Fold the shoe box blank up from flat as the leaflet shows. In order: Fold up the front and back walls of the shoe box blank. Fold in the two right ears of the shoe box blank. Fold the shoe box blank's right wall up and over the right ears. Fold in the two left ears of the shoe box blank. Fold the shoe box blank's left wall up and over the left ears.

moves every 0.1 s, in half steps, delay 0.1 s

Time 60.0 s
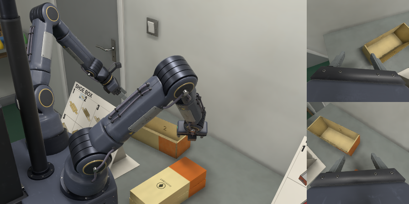C529 R537693530504576565600500495083e513588447 L467693610562576518529500404080e391584578

hold
hold
hold
R498500499500500500503 L497500498
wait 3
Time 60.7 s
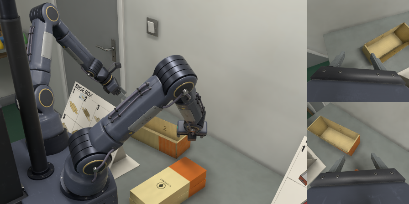C529 R537693530503576564600500495086e513588447 L467693610562576518529500404080e390584578

R500498497500500500494
hold
hold
hold
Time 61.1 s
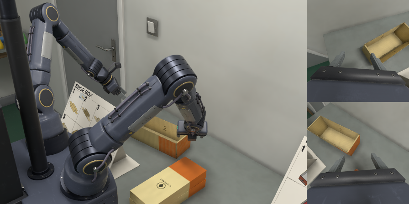C529 R537693530503577564600500495080e513587447 L467693610562576518529500404080e390584578

hold
hold
R498500499
hold
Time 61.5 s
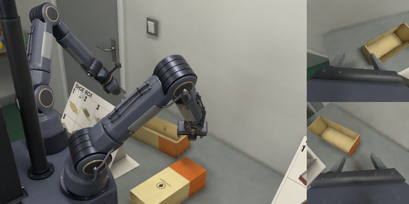C529 R537693530503577564600500495080e513588447 L467693610562576518529500404080e390584578

hold
hold
hold
hold
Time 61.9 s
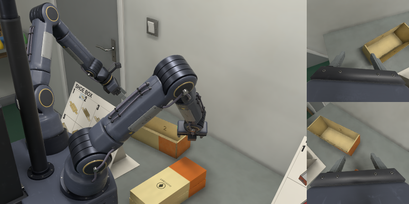C529 R537693530503577564600500495080e513588447 L467693610562576518529500404080e390584578

done
